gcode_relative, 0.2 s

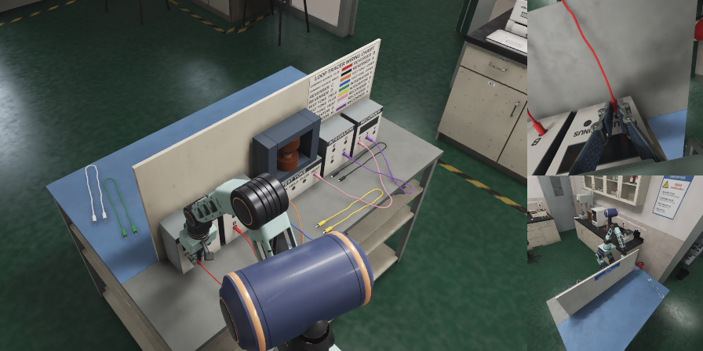R 502 -22 905, 21 0 -98, 1 100 0, 11. Base. Camera -254 390 2096, 52 -49 -70, -68 -73 0

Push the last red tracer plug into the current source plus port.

G91 G1 X9.3 Y-0.7 Z-0.1 A0.0 B0.0 C0.0 S5.6
